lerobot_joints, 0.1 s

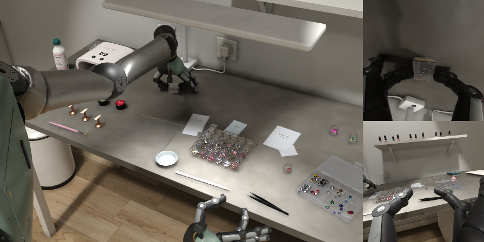R joints 23 23 -83 99 47 -1 119, 528 98 96, 81 56 18, 58 -81 -6, 42, tips 0 -30 145, 23 102 129, 0 29 146, -23 99 132. L joints 52 36 31 30 32 -75 -97, 545 775 13, 12 19 -97, -95 32 -6, 34, tips 0 27 129, 23 -80 144, 0 -25 131, -23 -78 145. Torso joints 654. Camera 283 -529 860, 17 78 -60, 97 -24 -4
{"right_j1.pos": 23.2, "right_j2.pos": 22.7, "right_j3.pos": -82.9, "right_j4.pos": 98.5, "right_j5.pos": 47.4, "right_j6.pos": -1.3, "right_j7.pos": 118.9, "right_grip.pos": 33, "right_thumb_x.pos": 0.0, "right_thumb_y.pos": -30.4, "right_thumb_z.pos": 144.6, "right_index_x.pos": 23.0, "right_index_y.pos": 102.3, "right_index_z.pos": 128.9, "right_middle_x.pos": 0.0, "right_middle_y.pos": 29.0, "right_middle_z.pos": 146.5, "right_ring_x.pos": -23.0, "right_ring_y.pos": 99.3, "right_ring_z.pos": 132.1, "left_j1.pos": 52.0, "left_j2.pos": 36.1, "left_j3.pos": 30.8, "left_j4.pos": 30.4, "left_j5.pos": 32.0, "left_j6.pos": -75.1, "left_j7.pos": -96.8, "left_grip.pos": 27, "left_thumb_x.pos": 0.0, "left_thumb_y.pos": 26.9, "left_thumb_z.pos": 128.7, "left_index_x.pos": 23.0, "left_index_y.pos": -79.6, "left_index_z.pos": 144.2, "left_middle_x.pos": 0.0, "left_middle_y.pos": -24.9, "left_middle_z.pos": 131.0, "left_ring_x.pos": -23.0, "left_ring_y.pos": -78.2, "left_ring_z.pos": 145.0, "t1.pos": 654.2}

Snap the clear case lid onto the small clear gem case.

{"right_j1.pos": 23.3, "right_j2.pos": 22.7, "right_j3.pos": -82.9, "right_j4.pos": 98.5, "right_j5.pos": 47.3, "right_j6.pos": -1.4, "right_j7.pos": 118.9, "right_grip.pos": 33, "right_thumb_x.pos": 0.0, "right_thumb_y.pos": -30.6, "right_thumb_z.pos": 144.5, "right_index_x.pos": 23.0, "right_index_y.pos": 101.9, "right_index_z.pos": 129.5, "right_middle_x.pos": 0.0, "right_middle_y.pos": 29.8, "right_middle_z.pos": 146.4, "right_ring_x.pos": -23.0, "right_ring_y.pos": 103.4, "right_ring_z.pos": 128.0, "left_j1.pos": 52.3, "left_j2.pos": 36.1, "left_j3.pos": 30.1, "left_j4.pos": 29.5, "left_j5.pos": 31.8, "left_j6.pos": -74.6, "left_j7.pos": -96.2, "left_grip.pos": 15, "left_thumb_x.pos": 0.0, "left_thumb_y.pos": 25.9, "left_thumb_z.pos": 128.2, "left_index_x.pos": 23.0, "left_index_y.pos": -79.1, "left_index_z.pos": 144.7, "left_middle_x.pos": 0.0, "left_middle_y.pos": -21.9, "left_middle_z.pos": 130.0, "left_ring_x.pos": -23.0, "left_ring_y.pos": -78.5, "left_ring_z.pos": 144.6, "t1.pos": 654.0}
